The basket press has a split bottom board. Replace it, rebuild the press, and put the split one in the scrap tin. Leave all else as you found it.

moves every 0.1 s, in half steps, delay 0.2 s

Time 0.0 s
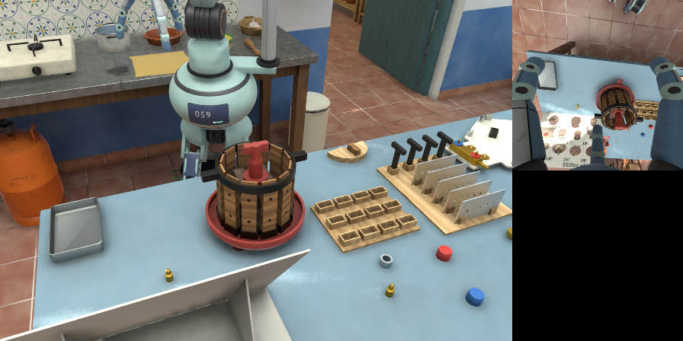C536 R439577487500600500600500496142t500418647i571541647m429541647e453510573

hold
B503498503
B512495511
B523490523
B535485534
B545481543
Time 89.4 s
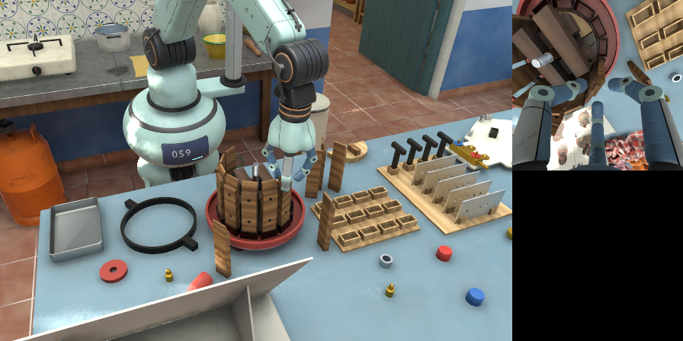C536 R514630419496600503578505438033t500475647i522512647m479512646e470531482

Rt500505500i495498500
Rt500505500i495497500m504498500
Rt500505500i495497500m504498500
Rt500505500i495497500m504498500
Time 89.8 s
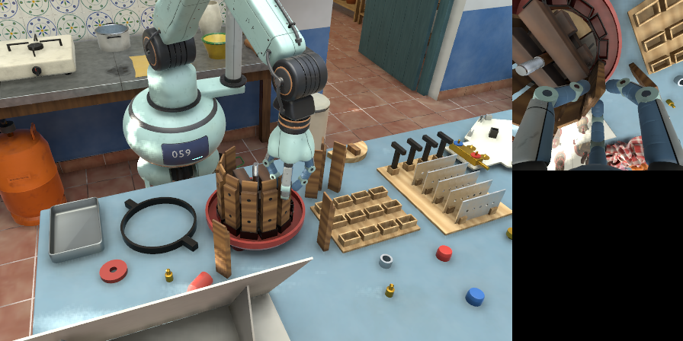C536 R514635419496600503578505438025t500480647i518511647m482510646e471533481

Rt500506497i493495496m506496497
Rt500518490i478486485m521487486
R500496500t500529480i467479470m533479471
R500480500t500533477i468478469m532478470
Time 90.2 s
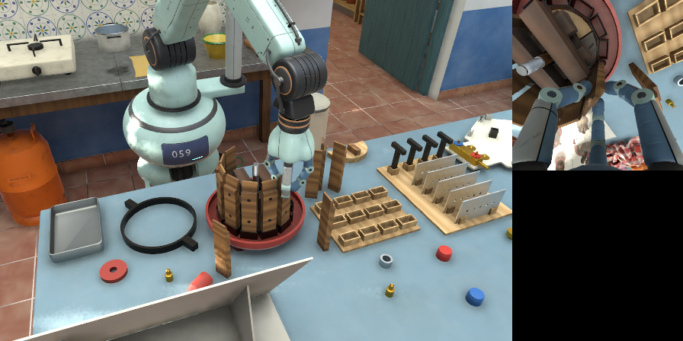C536 R514635420496600503578505438018t500483647i514509647m486510647e471533481

R502460500t500534476i475478474m528479472
R503448497t500532478i472478471
R507438494
R505418497m527479473
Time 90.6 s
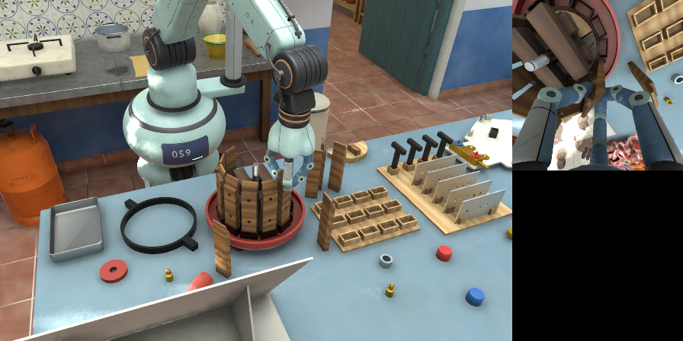C536 R514632419496600503578505438007t500485646i505508642m494508642e470531482

R504398499
R500380500
R496372499
R478376495500514500500
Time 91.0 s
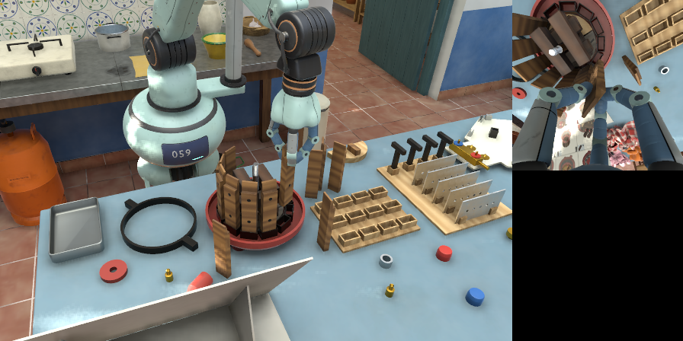C536 R515613419496600503578505438007t500485646i505508643m495508642e468528485

R452396490500528500500
R415452483500534500500
R384504476500536500500
R372534475500534500500
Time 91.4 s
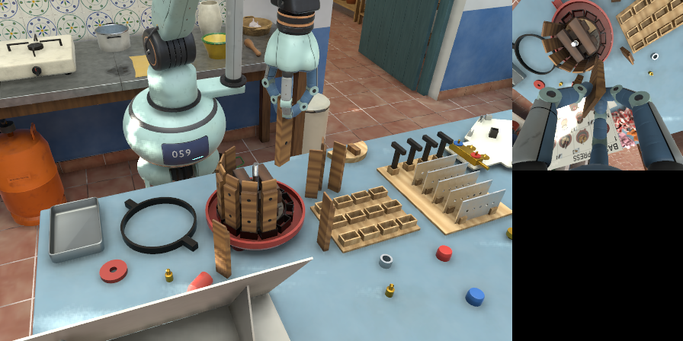C536 R510587417497600503571504430007t500485646i505508643m495508642e464524489

R369542474498532500500
R374544475499530502500
R376544474500532502500
R374544475500532500500
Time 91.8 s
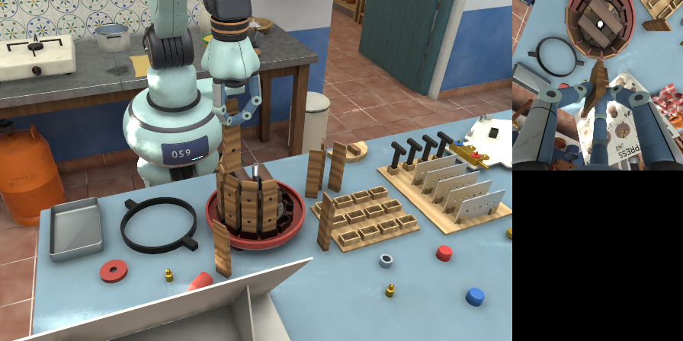C536 R483591412498600503551503414007t500485646i505508643m495508642e453520491

R374544475498530500500
R376546474499530502500
R380554475499532502500
R393576478499534502500
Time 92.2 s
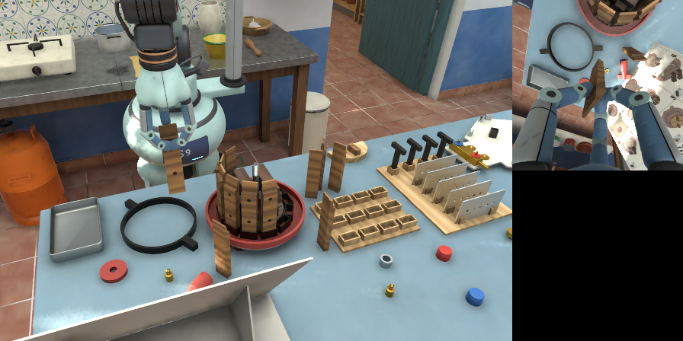C536 R459600407499600503532503405007t500485646i505508643m495508642e445519489

R415598483498536500500
R449612488500534500500
R478616493500530500500
R496596499499522502500
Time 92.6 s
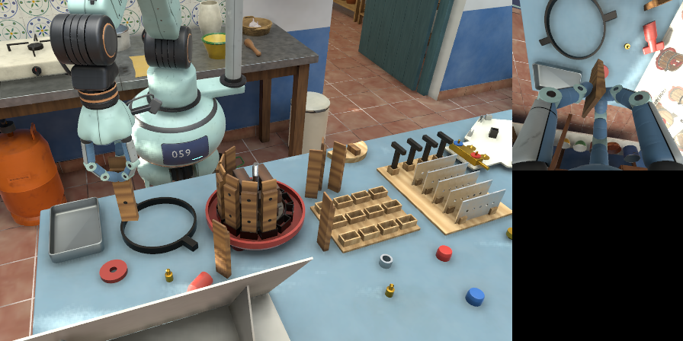C536 R432617402500600503504503400007t500485646i505508643m495508642e437524482

R500566500499514502500
R502532500498508500500
hold
hold
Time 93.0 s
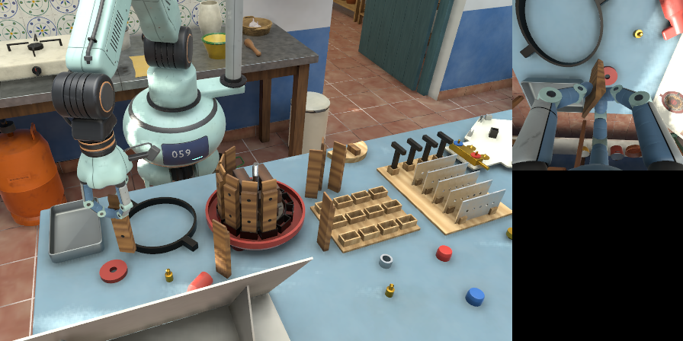C536 R429638402500600503486503401007t500485646i505508643m495508642e436530474

hold
R502508501
R502516501
R502518500
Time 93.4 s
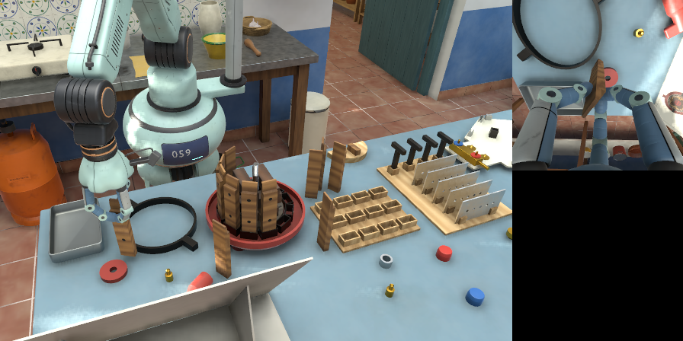C536 R429639402500600503485503401007t500485646i505508643m495508642e436530473

R500514500
R500508500
hold
hold
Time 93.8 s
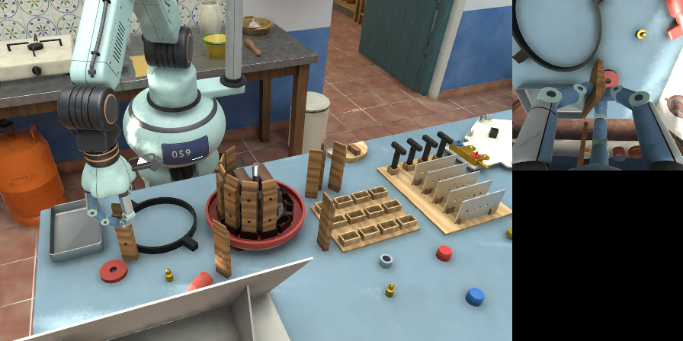C536 R430642402500600503485503401007t500485646i505508643m495508642e436531472

R500502500
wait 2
R500504500t500517491i484488488m515488489
Rt500501500i499500500m501500500
Rt500498500i502501500m498501500
Rt500496500i503502500m497502500
Rt500493500i508503501m493502501
R500500500t500492500i510502502m490502502
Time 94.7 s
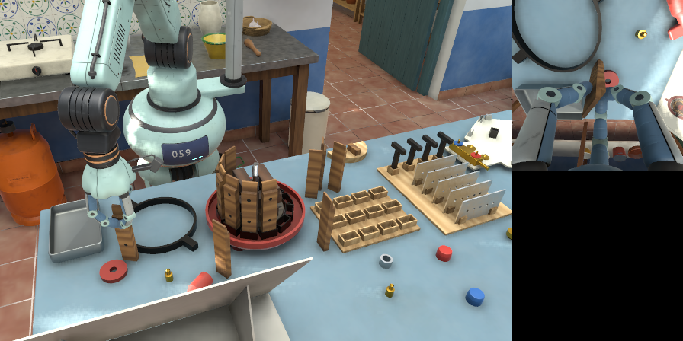C536 R430643402500600503485503401011t500483646i506510644m493510643e436531472

Rt500495500i511502503m490502503
Ri508501502m492501502
Ri505500501m495501502
Ri503500501m497500501
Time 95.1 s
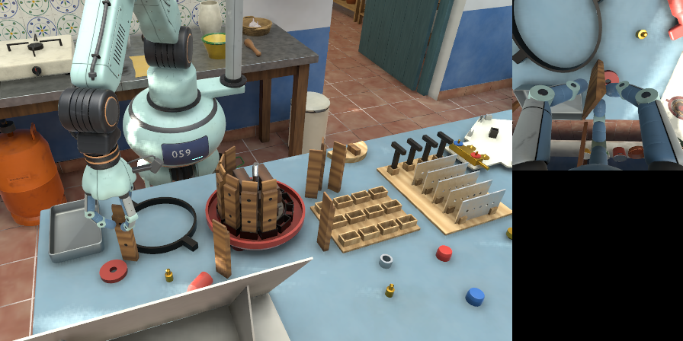C536 R430643402500600503485503401024t500476646i514512644m486511644e436531472

Rm498500501
hold
Ri501500500
R500486500
R500462500
R507438502500496500500m499500500
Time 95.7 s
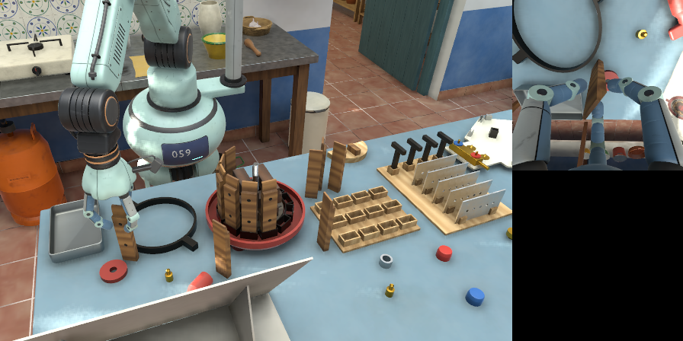C536 R430643402500600503485503401032t500475646i520512647m480512646e436531472

R522418505500492500500
R554424509502486500500
R592450513502480500500
R618468517502476501500
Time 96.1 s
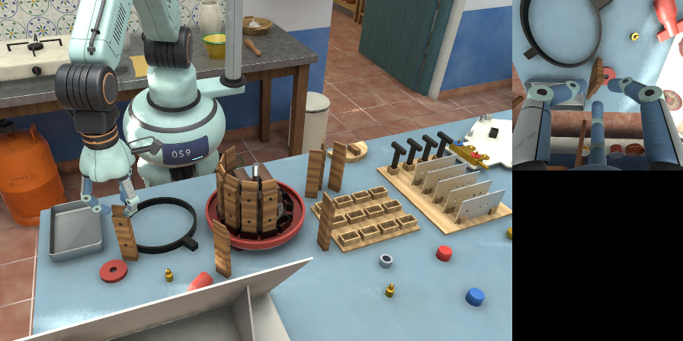C536 R432630402500600502488502401033t500475646i521512646m479512647e437527477

R629478518502476501500
R629484520502478500500
R627484519501480498500
R629484520501478498500
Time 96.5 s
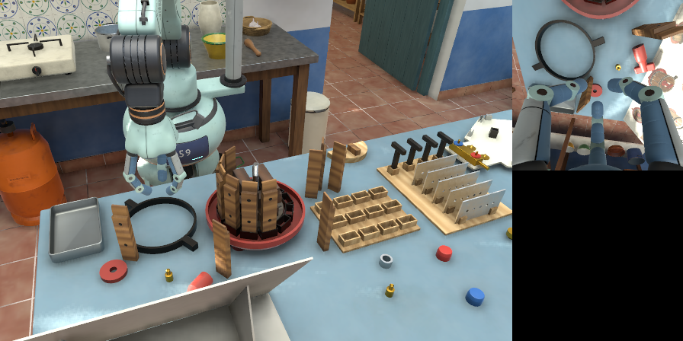C536 R455622406499600504504504400033t500475646i521512646m479512647e446524482

R627484519501478498500
R625490519502478500500
R618498517502478500500
R595510515501480498500
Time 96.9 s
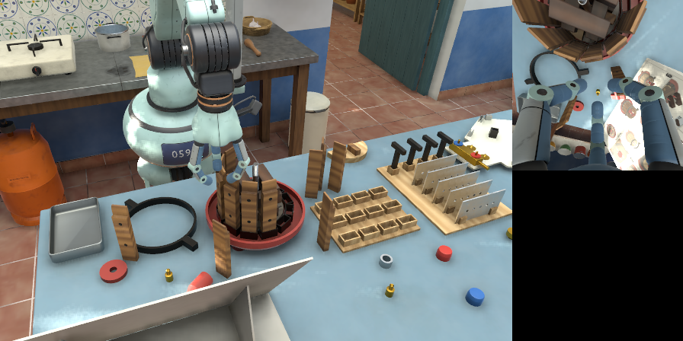C536 R483618410498600504521504402033t500475646i521512646m479512647e455525484

R560524509501486498500
R528524505500490498500
R508512500
hold
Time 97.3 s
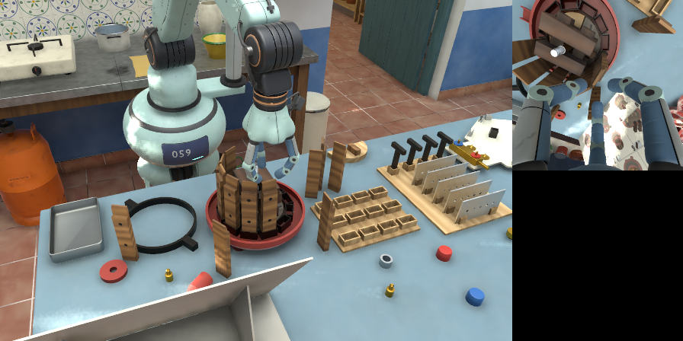C536 R504620413498600505534505406033t500475646i521512646m479512647e465529482

hold
R500522500
R500542500
R500552500
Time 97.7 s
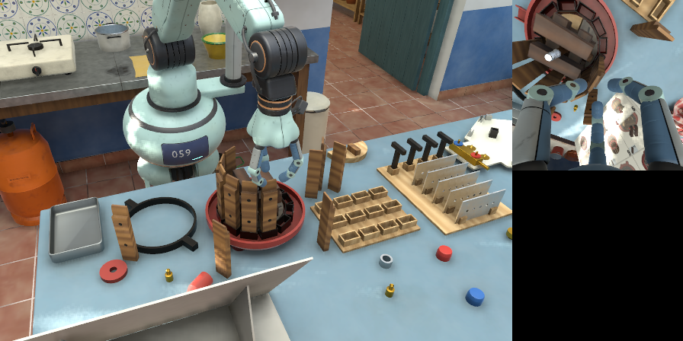C536 R505622413498600504536505407033t500475646i521512646m479512647e465530481

R500554498
R500552498
R500542500t500504500i496498500m504498500
R500524500500500500500
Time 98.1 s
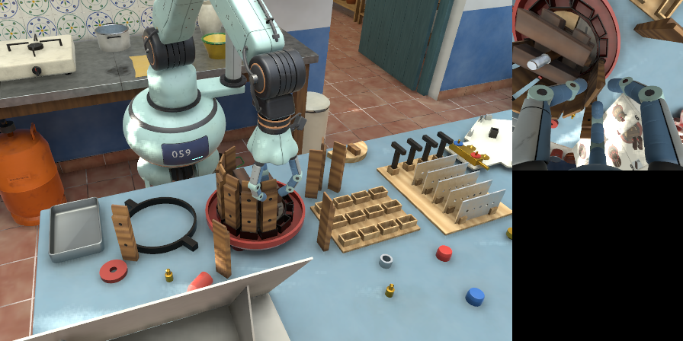C536 R505633413498600504536505407033t500475646i521512646m479512647e467533478

Ri496498500m504498500
Rt500504500i496498500m504498500
R500500500i496498500m504498500
Rt500504500i496497500m504498500
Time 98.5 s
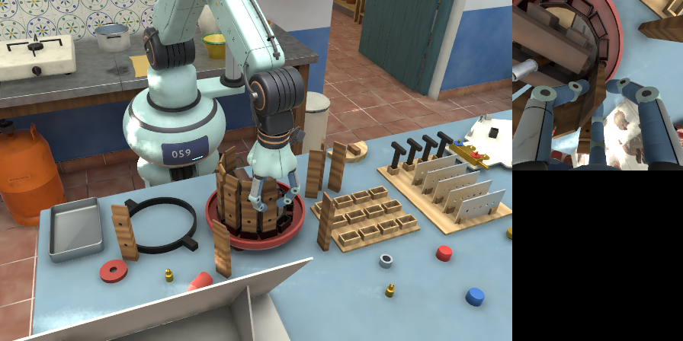C536 R505639413498600505536505407026t500479646i518510646m482510647e468535477

Rt500499500i496497500m505497500
Ri496497500m500499500
Rt500499500i495497500m499500500
Ri495497500
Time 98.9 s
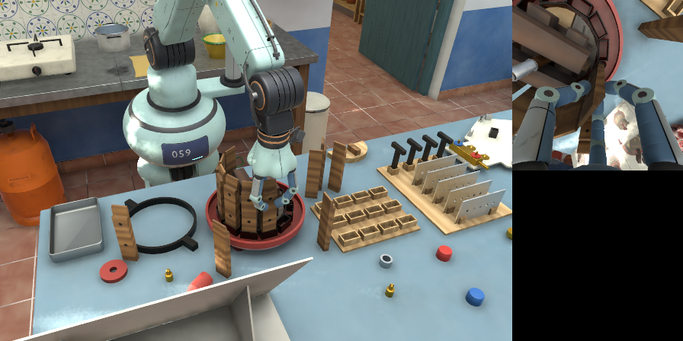C536 R505638413498600505536505407019t500481647i514509647m486509647e468535477

R500496500i495496499
R500480500i494496499
R500462500t500502499i498498498m502499499
R502454493t500515493i484490489m518490490
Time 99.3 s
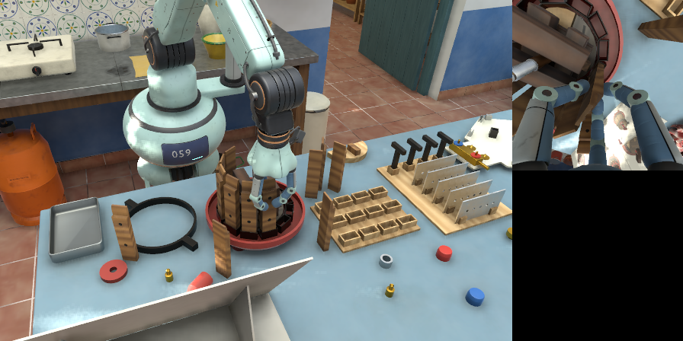C536 R505638413498600505536505407018t500479647i510507648m485509647e468535477

R509452479t500527485i472482474m531482476
R516456459500502500500t500534478i466477464m535479467
R521454445500508500500i469477467m531481470
R515426461500520500500t500531479i468478465
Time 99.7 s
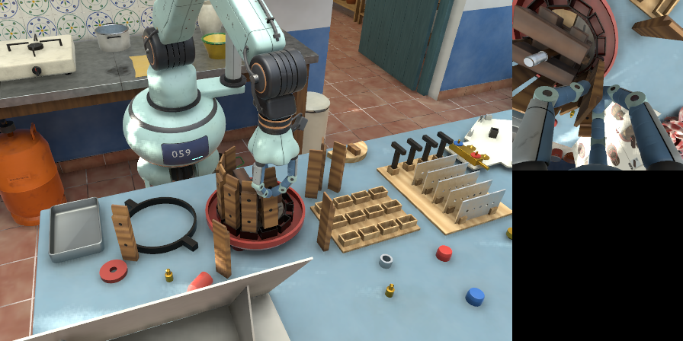C536 R505630412498600504536505407009t500481646i504506645m491506644e467533478

R503392487500532500500t500530480
R486372503498544500500
R469382508498550500500
R431434514498554500500
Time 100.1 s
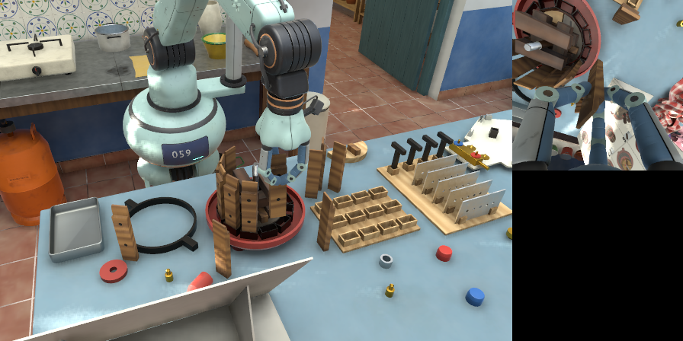C536 R509612403499600505523505403006t500483645i503506644m493506643e468536476

R394490521500554500500
R376530526500550500500
R378550525500544502500
R380558525500540502500
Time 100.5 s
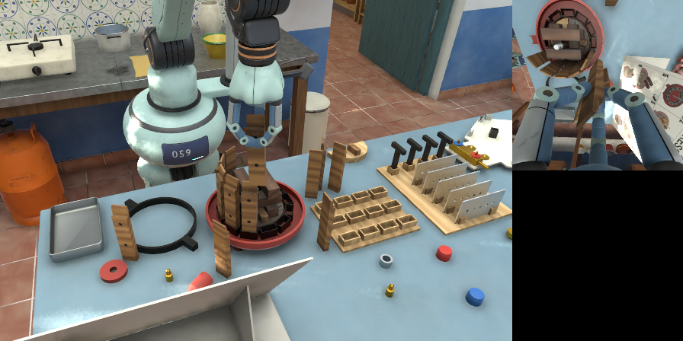C536 R498597405500600503488503401006t500483645i503506644m493506643e459526483

R380558525498540500500
R380558525498540500500
R380558525500540502500
R382558524500540502500
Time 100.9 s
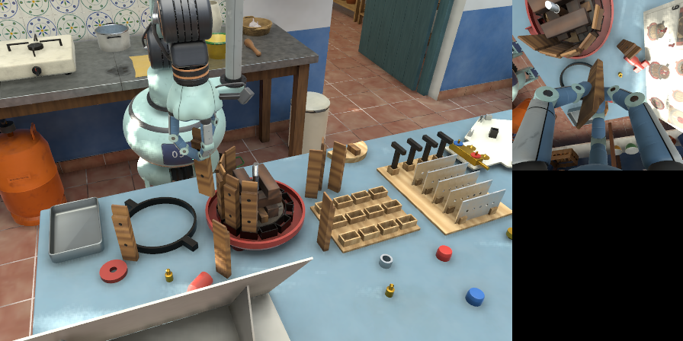C536 R468609412501600502453503412006t500483645i503506644m493506643e448519491

R382558522500540502500
R382558522500538502500
R384560524500540500500
R390564522500540500500
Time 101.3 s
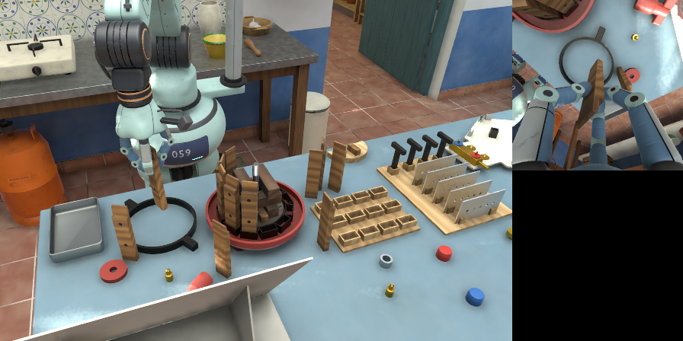C536 R442622417502600502428503431006t500483645i503506644m493506643e441517492

R406564518500536502500
R435558513500530502500
R467546507499520502500
R486528503499510502500
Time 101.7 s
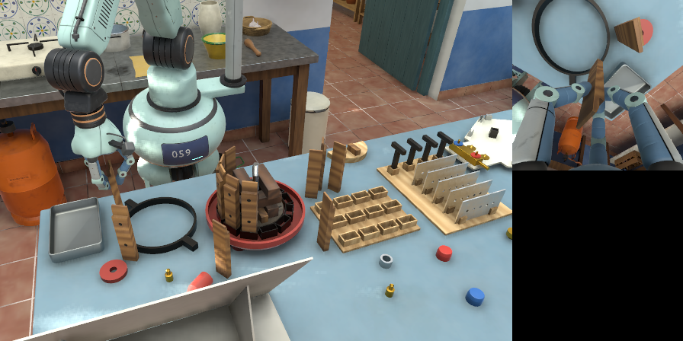C536 R418636422503600502411504455006t500483645i503506644m493506643e432520488

hold
hold
hold
hold
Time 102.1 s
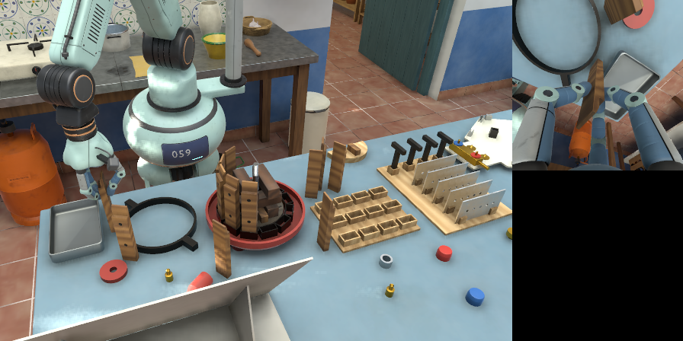C536 R413643423503600501407503464006t500483645i503506644m493506643e430522485

R498506499502494501500
R495514497503490503500
R497520497
R500518500500498502500
